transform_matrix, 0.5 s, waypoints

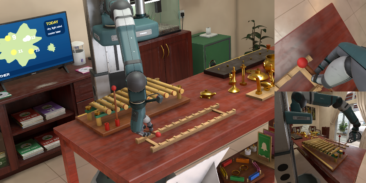R 642 -72 861, -38 57 -73, 23 -70 -67, 0, tips 15 37 124, 16 55 125, 7 44 65. Base. Camera 1932 -493 1551, -89 27 -36, 32 94 -10
matrix: 0.894 0.233 -0.383 0.642 0.427 -0.703 0.569 -0.072 -0.137 -0.672 -0.728 0.861; gripper: 0.000; thumb: 0.015 0.037 0.124; index: 0.016 0.055 0.125; middle: 0.007 0.044 0.065
base: 0.000 0.000 0.000

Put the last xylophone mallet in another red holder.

matrix: 0.893 0.232 -0.387 0.642 0.429 -0.702 0.568 -0.073 -0.140 -0.673 -0.727 0.992; thumb: 0.016 0.043 0.122; index: 0.017 0.049 0.123; middle: 0.007 0.045 0.065
